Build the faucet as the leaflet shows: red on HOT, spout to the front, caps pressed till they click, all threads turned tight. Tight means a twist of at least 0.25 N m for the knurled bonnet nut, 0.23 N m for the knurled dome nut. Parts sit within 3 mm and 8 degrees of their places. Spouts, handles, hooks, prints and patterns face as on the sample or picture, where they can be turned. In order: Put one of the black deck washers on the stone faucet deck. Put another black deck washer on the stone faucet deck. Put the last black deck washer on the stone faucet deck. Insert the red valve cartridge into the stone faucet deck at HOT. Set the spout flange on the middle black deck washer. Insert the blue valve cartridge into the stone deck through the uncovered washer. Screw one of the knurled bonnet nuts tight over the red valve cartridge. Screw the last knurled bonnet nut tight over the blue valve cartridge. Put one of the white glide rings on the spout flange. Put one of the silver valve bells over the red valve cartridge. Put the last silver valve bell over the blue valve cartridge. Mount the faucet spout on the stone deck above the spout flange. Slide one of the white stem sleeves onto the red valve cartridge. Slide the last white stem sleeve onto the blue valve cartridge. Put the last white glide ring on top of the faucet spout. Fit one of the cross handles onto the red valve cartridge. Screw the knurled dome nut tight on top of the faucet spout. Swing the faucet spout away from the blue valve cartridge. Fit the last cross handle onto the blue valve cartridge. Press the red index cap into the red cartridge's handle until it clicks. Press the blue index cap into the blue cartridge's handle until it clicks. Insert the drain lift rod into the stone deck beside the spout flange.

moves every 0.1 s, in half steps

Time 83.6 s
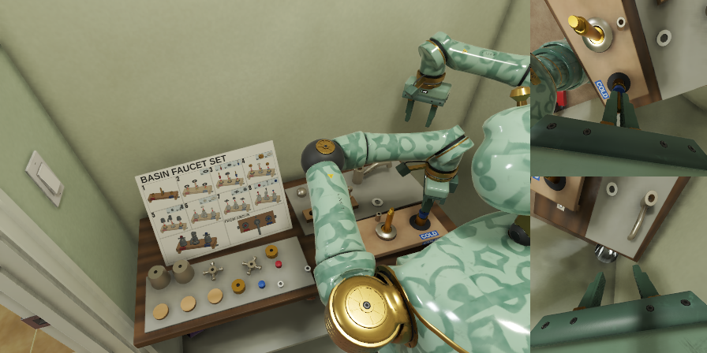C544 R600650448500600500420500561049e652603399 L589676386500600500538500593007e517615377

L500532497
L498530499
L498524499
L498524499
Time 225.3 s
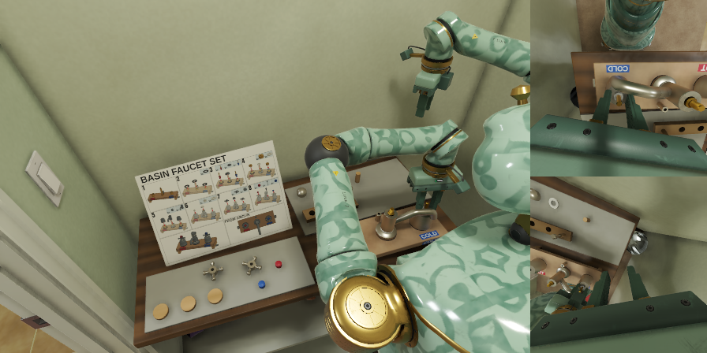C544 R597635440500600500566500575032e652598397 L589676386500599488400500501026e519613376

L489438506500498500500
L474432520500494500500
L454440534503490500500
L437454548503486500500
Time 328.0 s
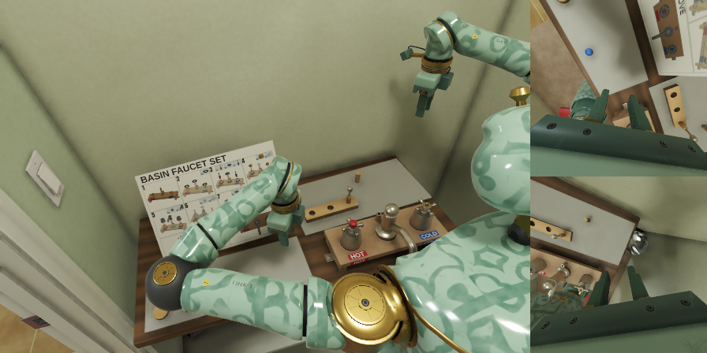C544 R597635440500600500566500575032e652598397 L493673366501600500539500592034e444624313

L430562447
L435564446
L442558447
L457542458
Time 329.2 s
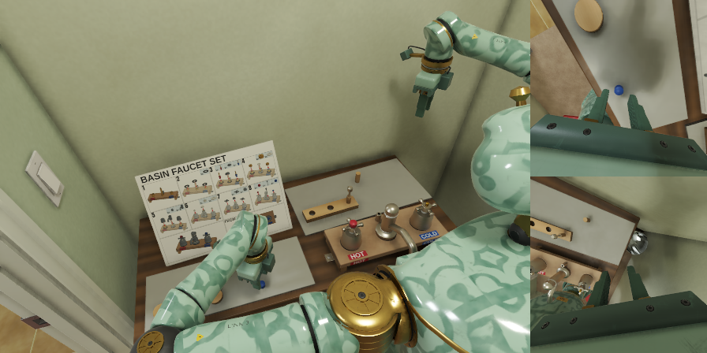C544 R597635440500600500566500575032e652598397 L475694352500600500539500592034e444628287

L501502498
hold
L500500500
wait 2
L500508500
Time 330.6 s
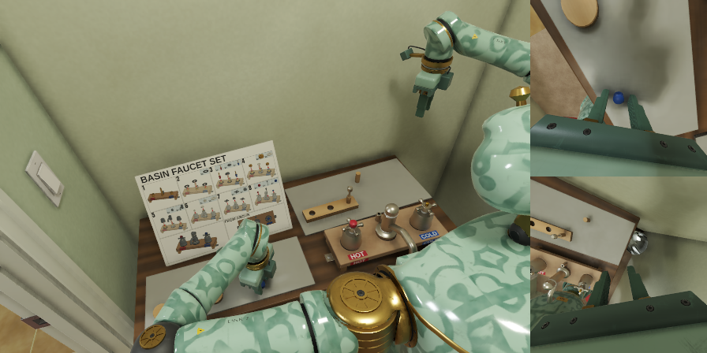C544 R597635440500600500566500575032e652598397 L476702352500600500539500592034e444630289

L501498498500500500475
hold
hold
L500500500
hold
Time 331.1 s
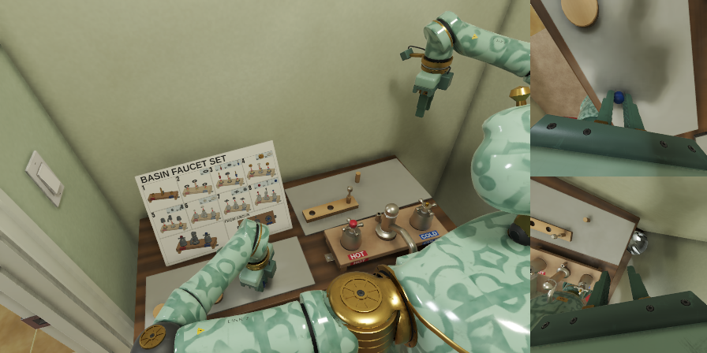C544 R597635440500600500566500575032e652598397 L476702352500600500539500592017e444629289

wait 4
L498500499
hold
hold
L500500500
hold
L500496500
L500490500
L501484498
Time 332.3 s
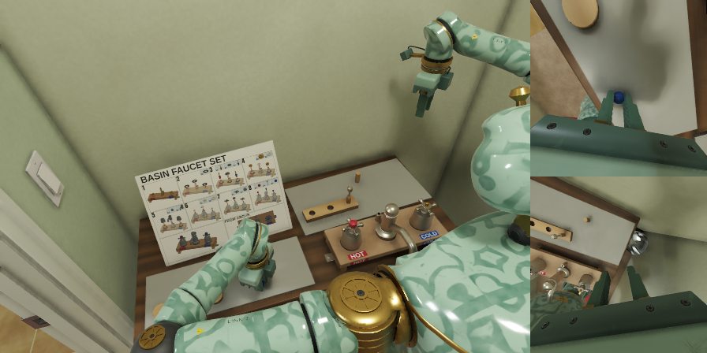C544 R597635440500600500566500575032e652598397 L475701352500600500539500592017e444629288

L501480498
L506480502
L513480509
L527470521
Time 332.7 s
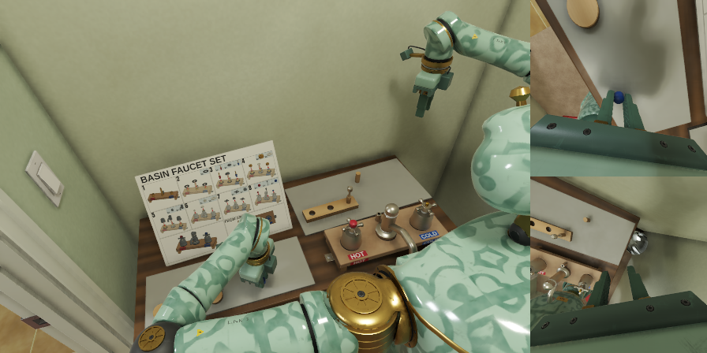C544 R597635440500600500566500575032e652598397 L477697353500600500539500592017e444629289

L545452534
L557440541e497488574
L564436545
L566432546
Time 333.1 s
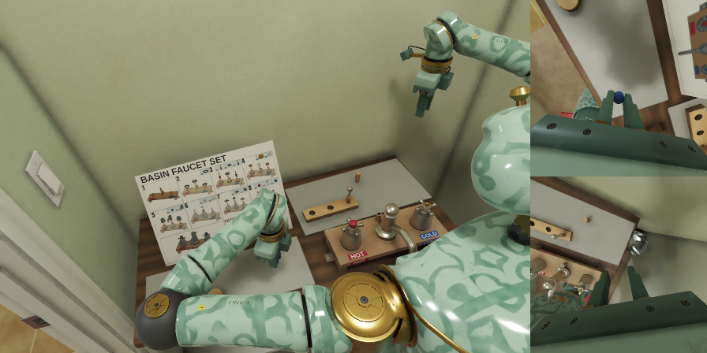C544 R597635440501600500566500575032e652598397 L488685361500600500539500592017e443627304

L568432543
L568432543
L568432541
L569432539
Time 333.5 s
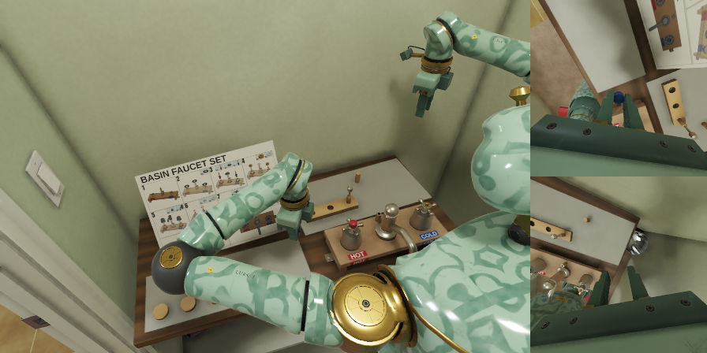C544 R597635440501600500566500575032e652598397 L502670371499600500539500592017e447621324

L569432536
L573438535
L577450533
L586466532
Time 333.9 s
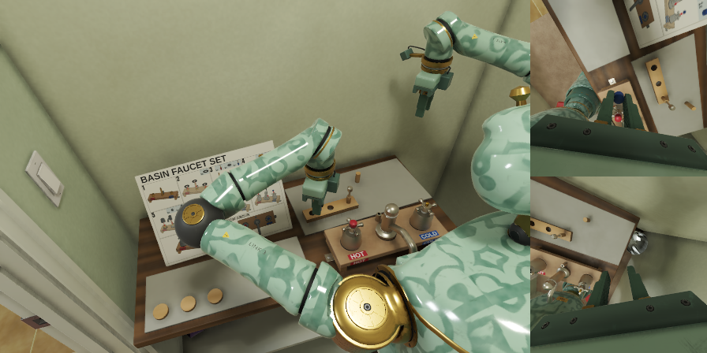C544 R597635440501600500566500575032e652598397 L518657379499600500539500592017e457614342

L593484530
L600494526
L601500521
L603500515
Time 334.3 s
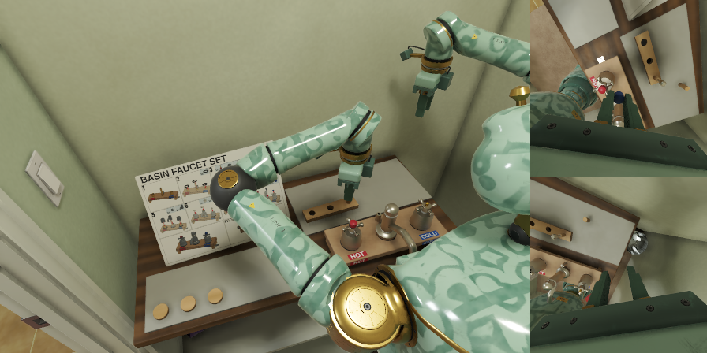C544 R597635440501600500566500575032e652598397 L536655384499600500539501592017e473611359

L604500511
L604500505
L604502503
L603504500
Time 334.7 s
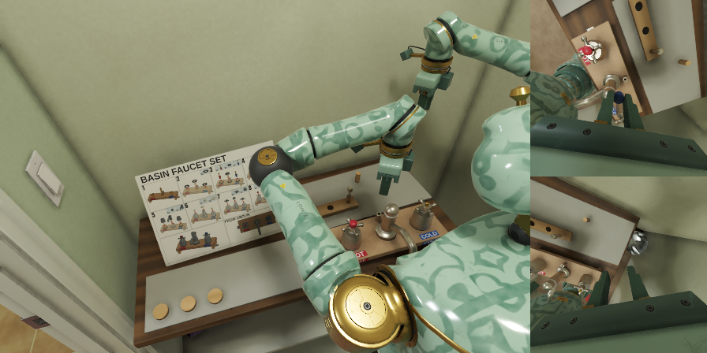C544 R597635440501600500566500575032e652598397 L561655387499600500539501592017e492611370

L602510496
L599518493
L592526492
L575526493
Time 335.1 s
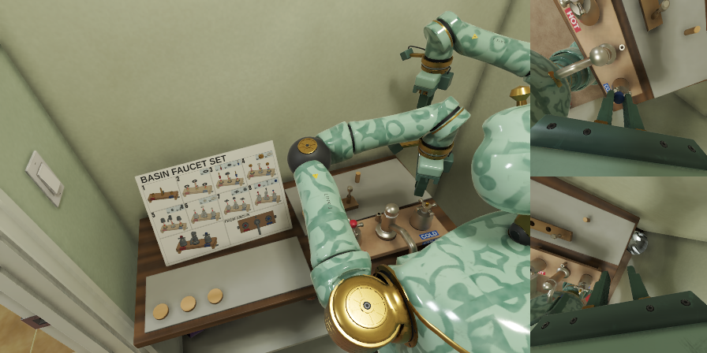C544 R597635440501600500566500575032e652598397 L581658386499600500539501592017e512612376

L552520495
L528514498
L511510499
L501510498
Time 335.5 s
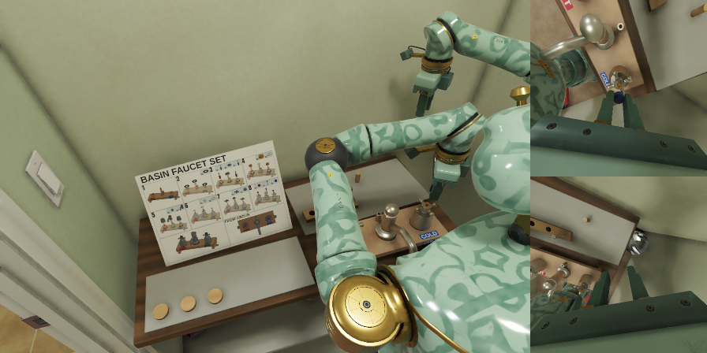C544 R597635440500600500566500575032e652598397 L591662385500600500539500592017e519615377

L498514499
L498514499
L500510500
L500506500
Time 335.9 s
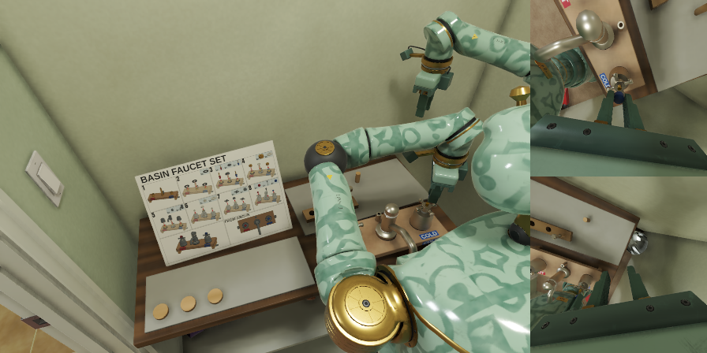C544 R597635440500600500566500575032e652598397 L590665385500600500539500592017e519616377

hold
hold
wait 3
L494506500
L489514501
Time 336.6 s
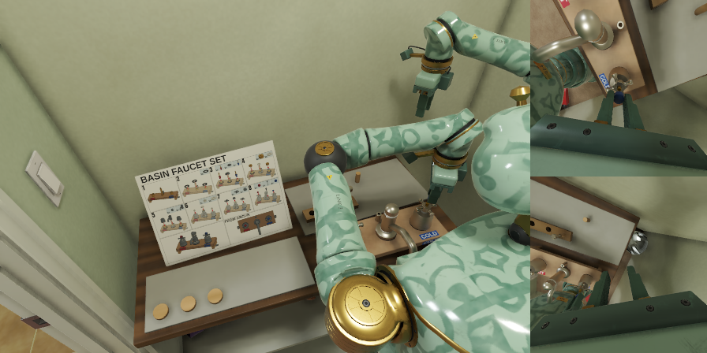C544 R597635440500600500566500575032e652598397 L590665385500600500539500592017e518617377

L490516502
L496514502
L501512498
L504510498
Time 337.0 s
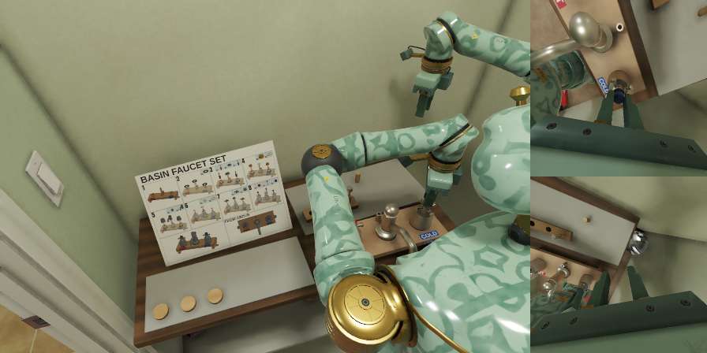C544 R597635440500600500566500575032e652598397 L589669386500600500539500592017e517619377

L503510497
L500508497
L498504499
hold
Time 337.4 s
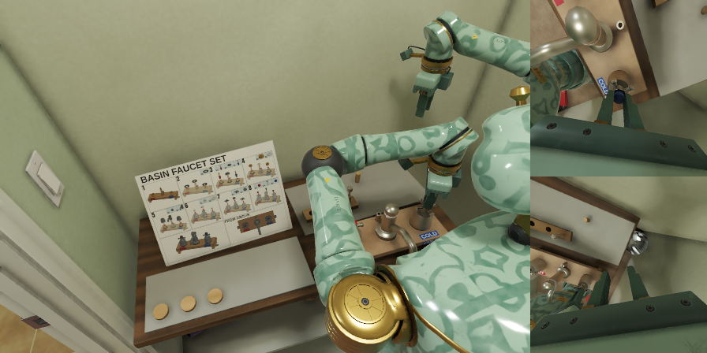C544 R597635440500600500566500575032e652598397 L589671386500600500539500592017e517620377

hold
L501504498
L500508500
L498514499
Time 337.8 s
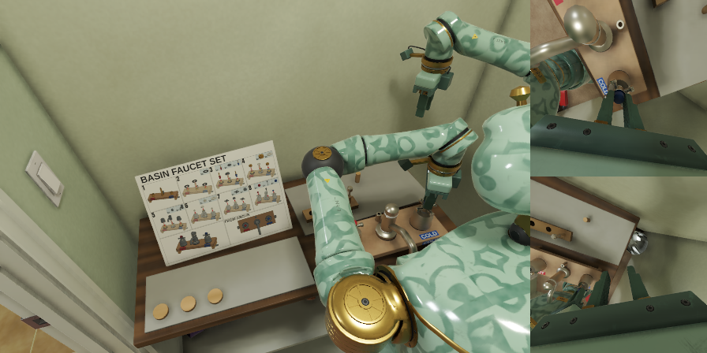C544 R597635440500600500566500575032e652598397 L589671386500600500539500592017e517621377

L498524499
L498528499
L498532499
hold
hold
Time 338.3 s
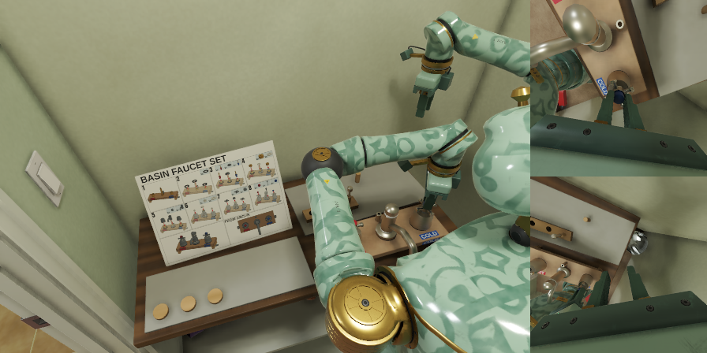C544 R597635440500600500566500575032e652599398 L589672386501600501539499592018e517621377

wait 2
L498522499
L498514499
L498506499
L498500499
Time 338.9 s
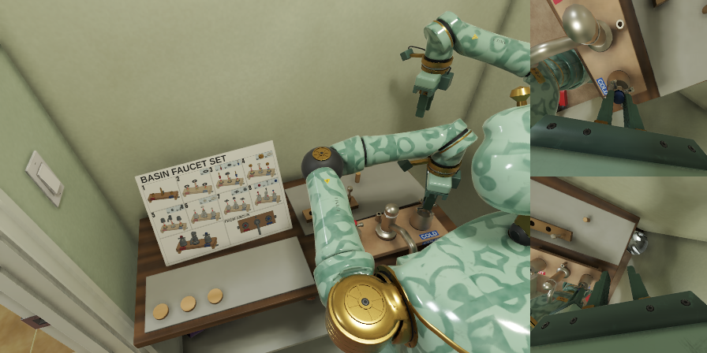C544 R597635440500600500566500575032e652599397 L589672386500600500539500592017e517621377

L500498497
hold
hold
L498498499499500502511
hold
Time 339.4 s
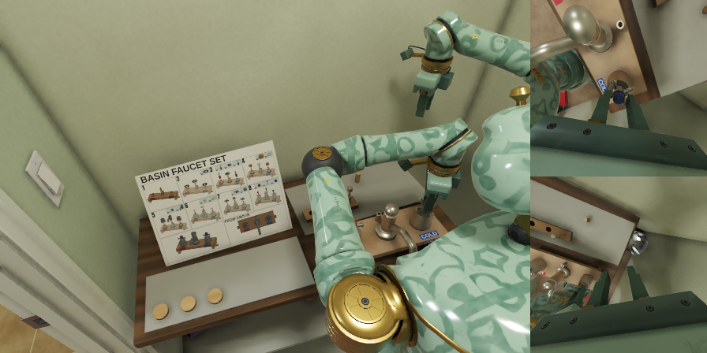C544 R597635440500600500566500575032e652598397 L589671386500600500539500592028e517621377

L500498497500500500500
hold
R500498500 L500496500
R500492500 L500490500
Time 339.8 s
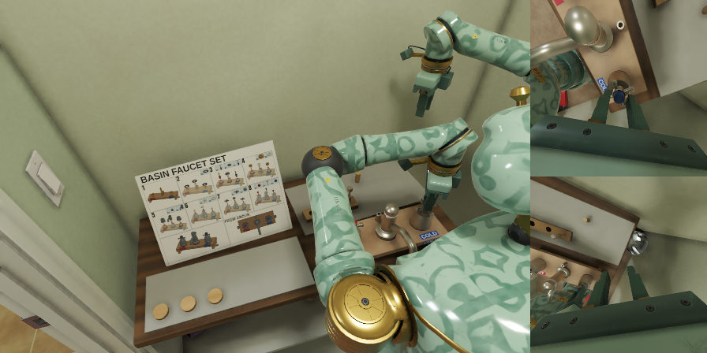C544 R597634440500600500566500575032e652598397 L589671386500600500539500592028e517621377

R500486497 L500486500
R500484497 L501486498
R495492496 L494486495
R485506493 L481484491
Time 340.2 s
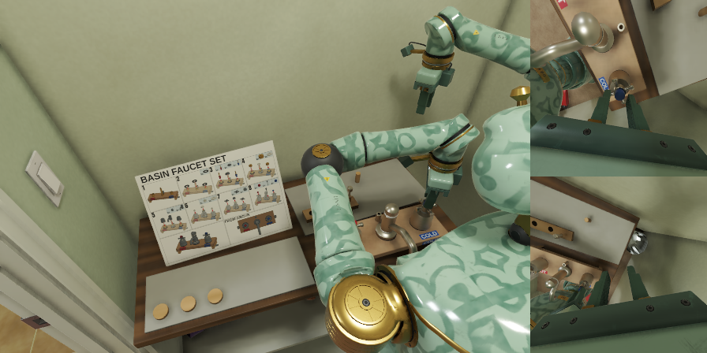C544 R597632440500600500566500575032e651597397 L588668385500600500539500592028e517619377

R468524485498504499500 L461478487
R449538477495506496500 L439468479
R434548469495506496500 L424458471
R428554464495506496500 L416454469
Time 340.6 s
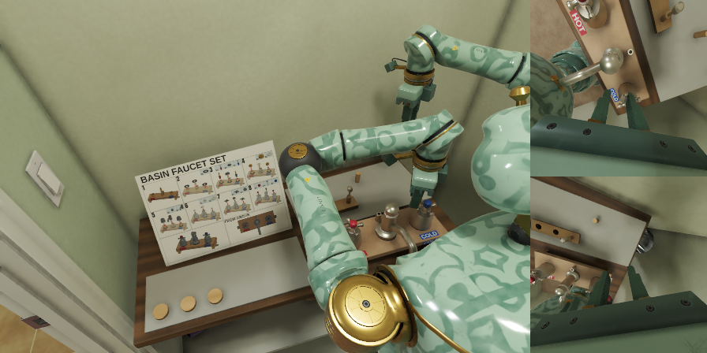C544 R587640435503600498569500573032e645601399 L577662381500600500539500592028e505615375

R426556463495506496500 L413452466
R427556465495508496500 L413452466
R425556464494508495500 L413452466
R427556465494506495500 L411452468
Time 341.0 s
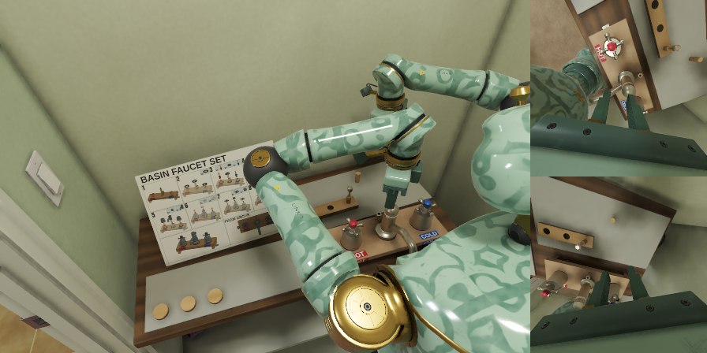C544 R569654427507599493573500568032e632608401 L556650374500600501539499592028e487609367

R428556464495506496500 L410452467
R428556464495508496500 L411452465
R430554465495508496500 L413452466
R433550468494506498500 L411452468
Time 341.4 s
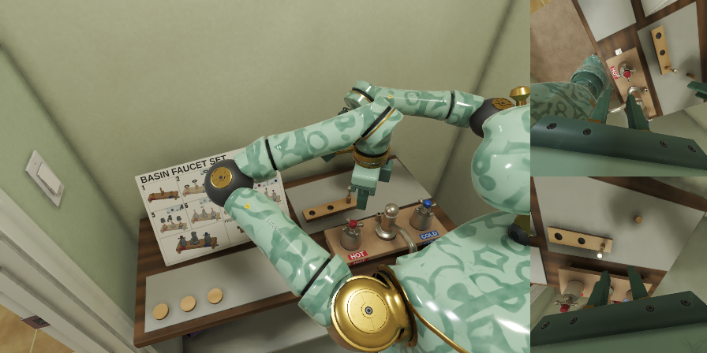C544 R554666420510599488577500564032e616615400 L537640367500600501539499592028e470604354

R444542473496504499500e444536486 L414452468
R462528480498504499500 L418454469
R481518489 L434462475
R493512496 L455474482
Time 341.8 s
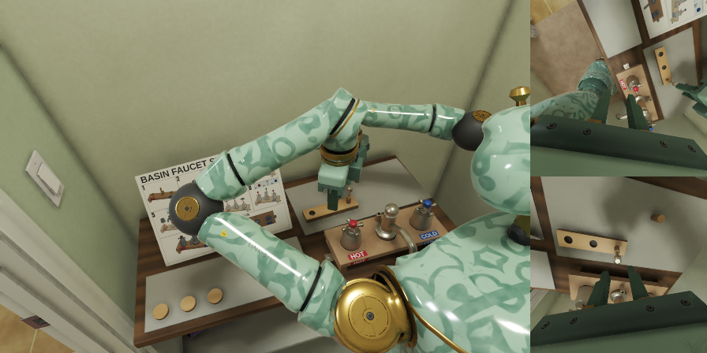C544 R546672416511598487578500563032e607620397 L521632360500600500539500592028e458601337

R500512500 L474488490
R502516501 L490506496
R501516498 L498518499
R501510498 L501520498
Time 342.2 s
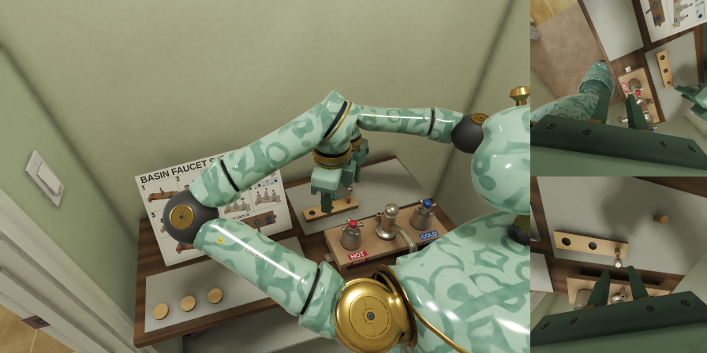C544 R546675416511598487578500563032e607623397 L519633360500600500539500592028e456602334

R500504500 L501514498
R500502500
R501502498
hold
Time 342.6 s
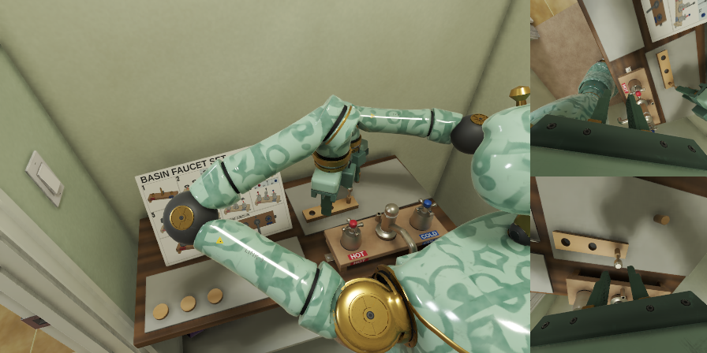C544 R547676416511599487578500563032e607623397 L519635360499600500539500592028e455603334

hold
hold
R500510500
R503520500
R503532500
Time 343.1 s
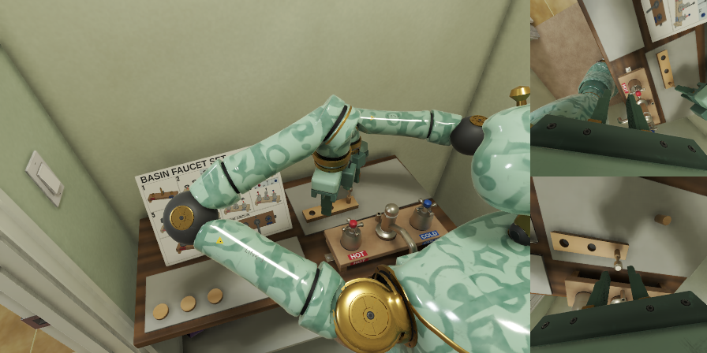C544 R547678416511598487578500563032e607625397 L519635360499600500539500592028e455603334

R500538500
R500530500
R500518500
R501508498
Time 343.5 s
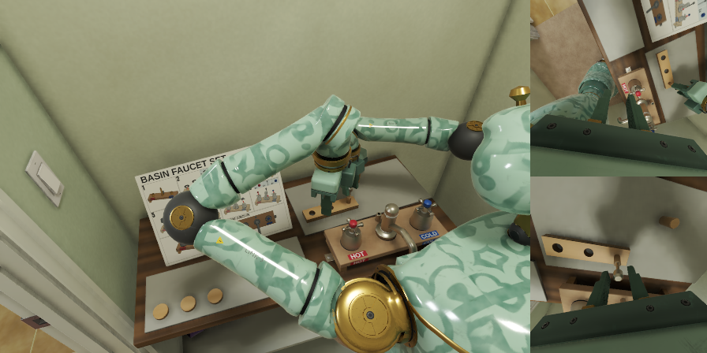C544 R547684417511598487578500563032e607628397 L519635360499600500539500592028e455603334

hold
hold
R501498498500500500477
hold
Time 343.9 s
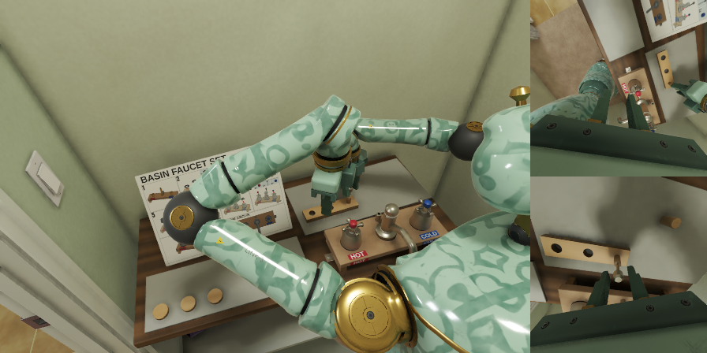C544 R547685416511598487578500563023e608629397 L519635360499600500539500592028e455603334

hold
R500500500
hold
hold
R500490500
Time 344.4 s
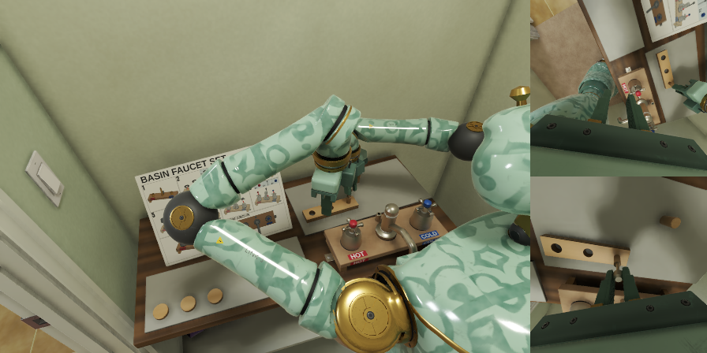C544 R547685416511598487578500563015e607629397 L519635360499600500539500592028e455603334

R500480500
R501464498
R501452498
R500446500
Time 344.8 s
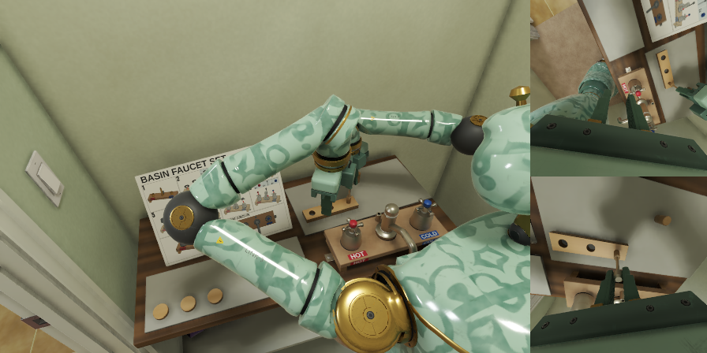C544 R547676416511599487578500563015e608624397 L519635360499600500539500592028e455603334

R500446500
R500458500
R503472497
R510482485
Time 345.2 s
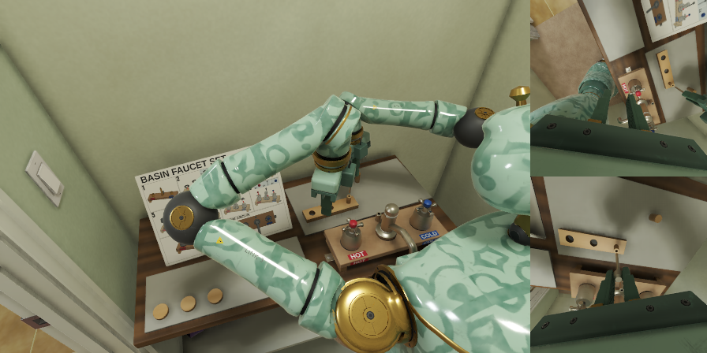C544 R547669416511599487578500563015e607618397 L519635360499600500539500592028e455603334

R519484469
R534476445e555500519 L501500498
R547468424
R553466414500500500500
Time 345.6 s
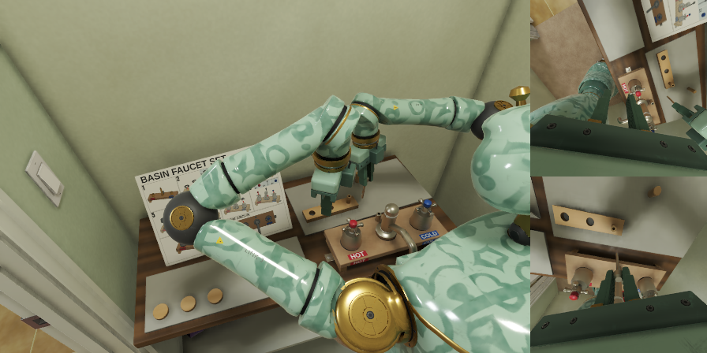C544 R555663403510599488578499563015e618618401 L519635360500600500539500592028e455603334

R552468416
R542474433
R527484457497500500500
R513496479
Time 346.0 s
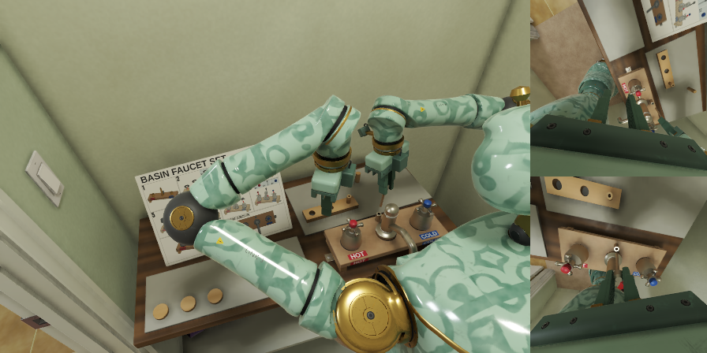C544 R563659392510599488578500563015e627617402 L519635360500600500539500592028e455603334

R505504491
R500510497
R500514500
R500512500
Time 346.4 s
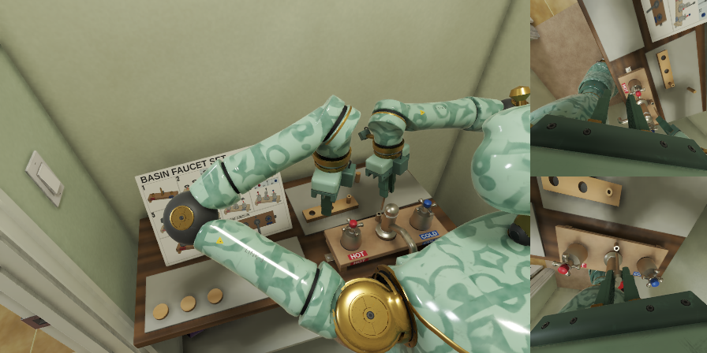C544 R563661391510599487578500563015e628619403 L519635360499600500539500592028e455603334

R501508498
hold
R500502500
R500500500
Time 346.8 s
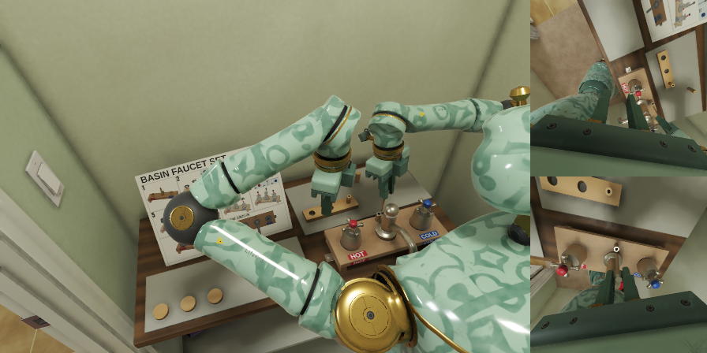C544 R563662391510599487578500563015e628619403 L519635360499600500539500592028e455603334

hold
hold
R496506505
R493514508
R495516506
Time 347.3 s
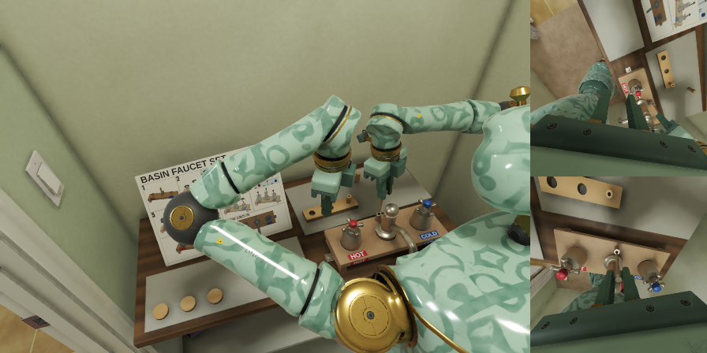C544 R562664392510599487578500563015e627620403 L519635360499600500539500592028e455603334

R499514502502500501500
R501512498
R501510496
R500510497
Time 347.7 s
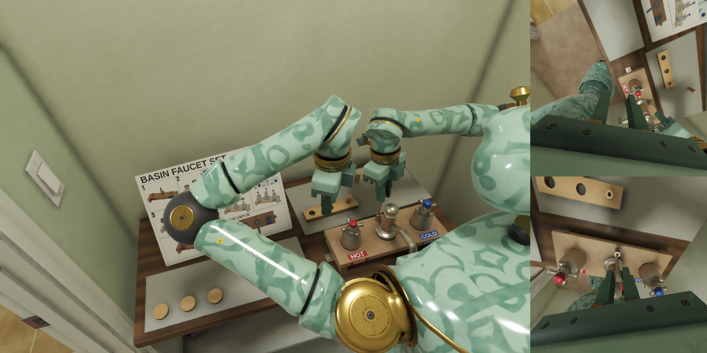C544 R562667392510599488578500563015e628622403 L519635360499600500539500592028e455603334

R501508498
R500508500
hold
hold
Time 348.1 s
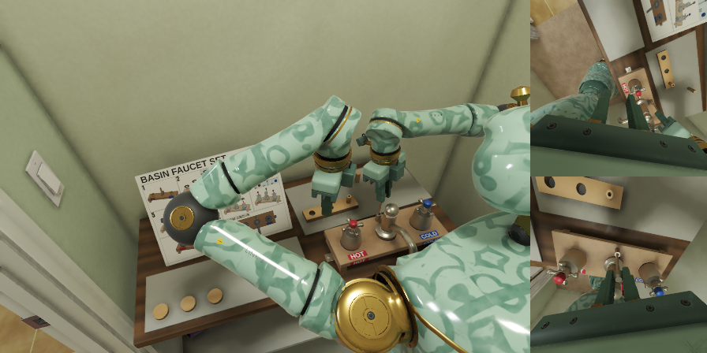C544 R562667392510599487578500563015e627622403 L519635360499600500539500592028e455603334

hold
R501500498
R501494498
hold
hold
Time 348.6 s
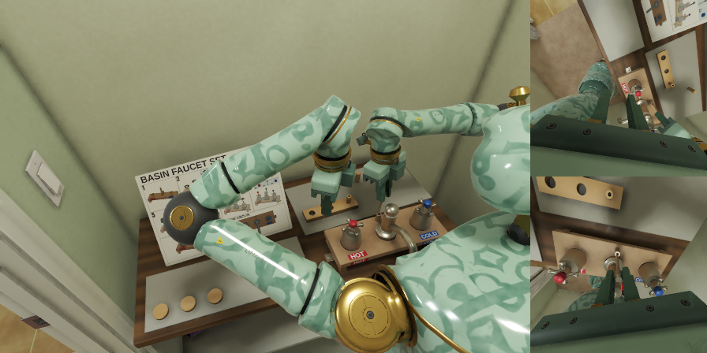C544 R562666392510599488578500563015e628622403 L519635360499600500539500592028e455603334

hold
R501502498
R501508498
R501510498
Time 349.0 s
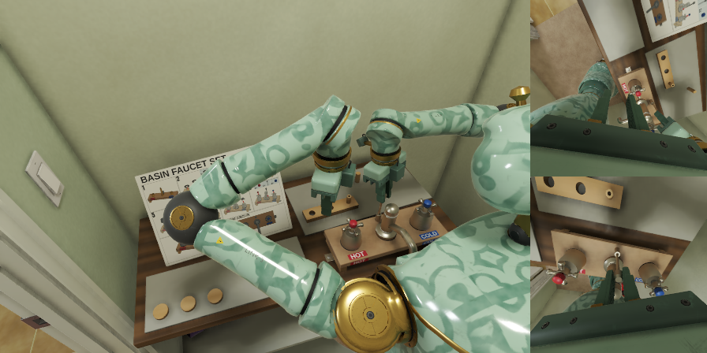C544 R562667392510599488578500563015e628622403 L519635360499600500539500592028e455603334

R501506498
hold
hold
R500506500
R500516500
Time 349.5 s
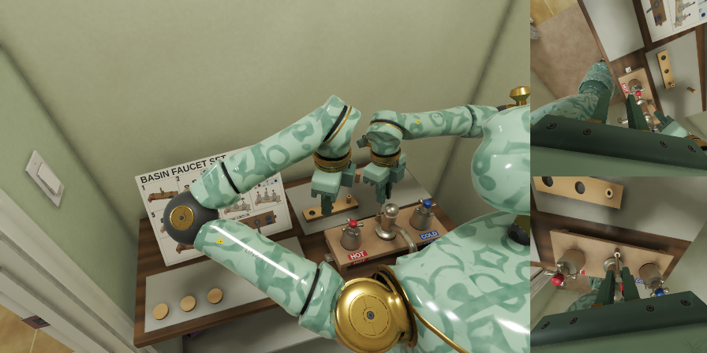C544 R563668392510599488578500563015e628623403 L519635360499600500539500592028e455603334

R501522498
R500524497e500524500
R500518497
R500510500
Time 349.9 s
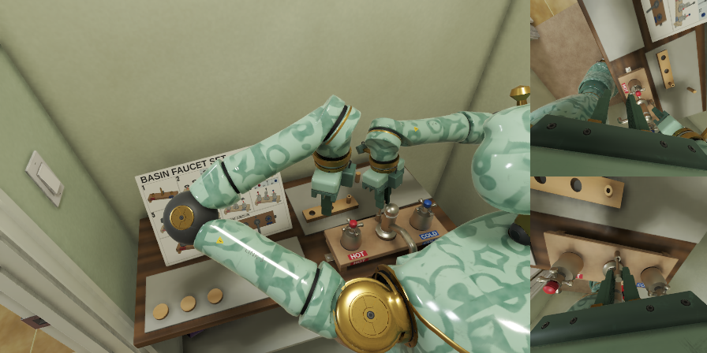C544 R563673392510599487578500563015e628627403 L519635360499600500539500592028e455603334

R500504500
hold
hold
R501500498500500500511
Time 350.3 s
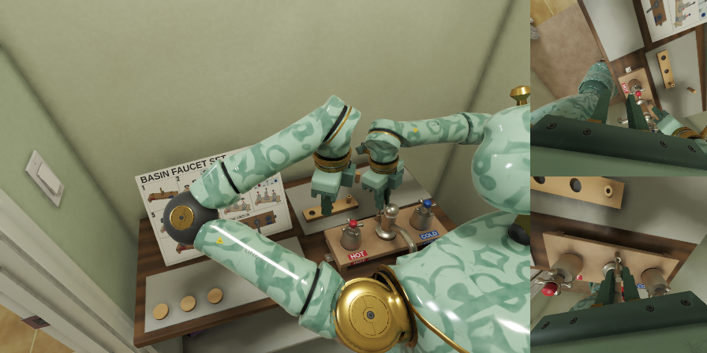C544 R563674392510599488578500563015e628628403 L519635360499600500539500592028e455603334

hold
hold
hold
R500494500
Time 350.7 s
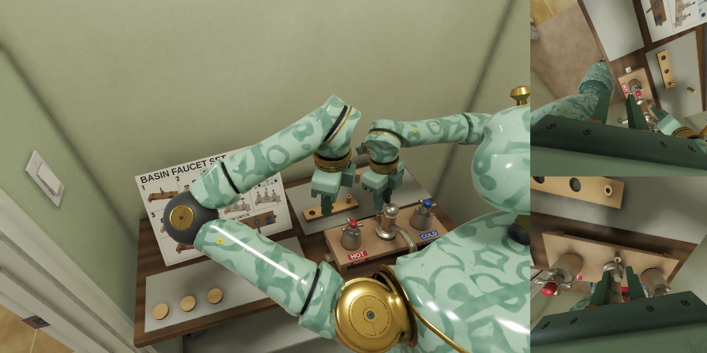C544 R563674392510599487578500563026e628628403 L519635360499600500539500592028e455603334

R500488500
R500480497
R500472497
R500470500
